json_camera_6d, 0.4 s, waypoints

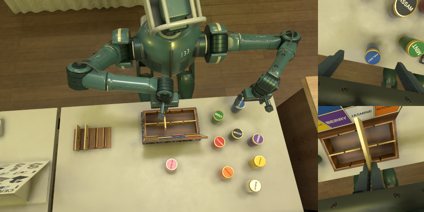R 22 16 1016, 0 40 92, -100 7 -3, 4. L 422 -17 1087, 1 36 93, -100 7 -2, 110. Base. Camera 1929, 0 -36 -93
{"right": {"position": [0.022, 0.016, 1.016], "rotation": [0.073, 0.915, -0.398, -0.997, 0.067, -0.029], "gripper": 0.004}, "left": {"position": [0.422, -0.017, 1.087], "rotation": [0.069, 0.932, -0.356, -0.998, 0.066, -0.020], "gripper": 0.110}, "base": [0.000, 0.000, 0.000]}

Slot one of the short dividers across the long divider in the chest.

{"right": {"position": [0.104, 0.018, 1.058], "rotation": [0.070, 0.910, -0.409, -0.997, 0.067, -0.021], "gripper": 0.000}, "left": {"position": [0.423, -0.017, 1.087], "rotation": [0.068, 0.932, -0.356, -0.998, 0.065, -0.020], "gripper": 0.110}, "base": [0.000, 0.000, 0.000]}
